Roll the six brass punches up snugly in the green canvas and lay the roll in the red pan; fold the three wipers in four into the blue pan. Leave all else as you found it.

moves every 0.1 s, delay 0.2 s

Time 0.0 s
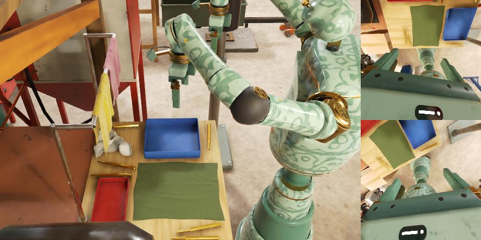C541 R534664548499600500524500597110e582622601 L500665476499600500524500597110e540630419

hold
R501500500 B501500502
L501499500 B505501506
B510503513
B514505519
B518506523
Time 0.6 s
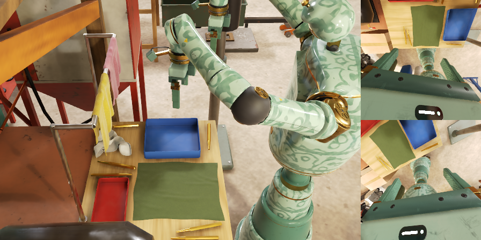C541 R530664546499600500521501598110e577622600 L498665473499600500521500598110e539630417

B520506527
B522507530
B524507532
B524507532
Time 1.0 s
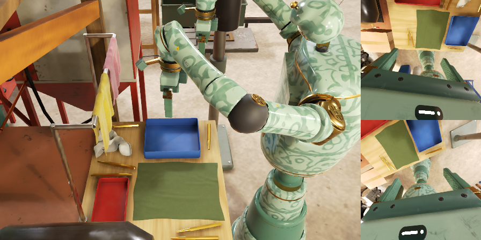C541 R518664538500600500514500599110e560622595 L492665463499600500514500599110e537630410

B523507531
B521507527
B518506524
B514504519
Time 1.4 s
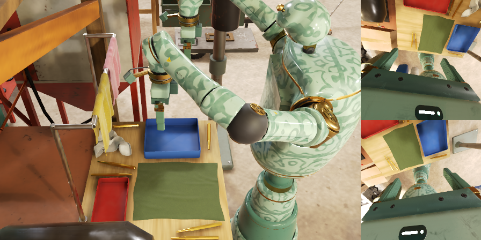C541 R504664527500600500505500600110e541622588 L485665450499600500505500600110e536630401

L502499501 B510503513
B505502507
hold
hold
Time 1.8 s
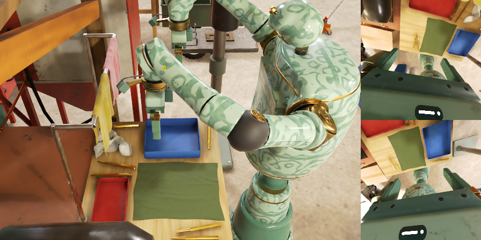C541 R499664521500600500500500600110e533622584 L483665443499600500500500600110e536630397

hold
hold
hold
hold
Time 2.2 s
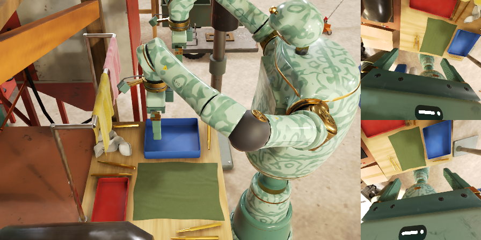C541 R499664521500600500500500600110e533622584 L483665443499600500500500600110e536630397

R501499500
hold
hold
hold
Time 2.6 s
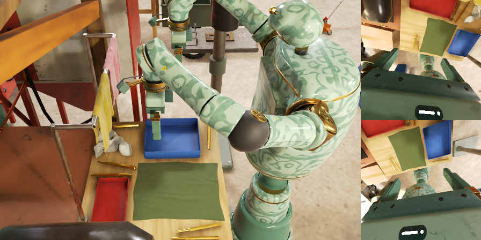C541 R499664521500600500500500600110e533622584 L483665443499600500501500600110e536630397

R500501500 L500501500
R500505500e500505500 L500505500e501502500
R501511500e499511500 L501511500e502506501
R501516500e499517500 L501516500e502512501
R500520500e498521501 L500521500e501517500
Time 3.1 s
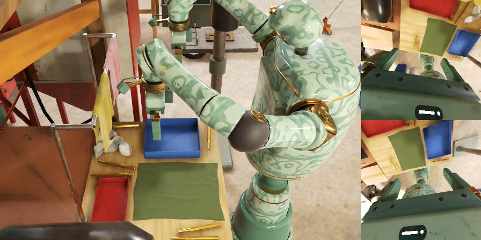C541 R499666521500600500500500600110e533624584 L483667443499600500501500600110e536631397

R500525500e497523502 L499525500e500519499
R500526500e497523502 L500525500e499519498
R500524500e497522502 L501523500e499520498
R500521500e497521501 L501521500e499519499
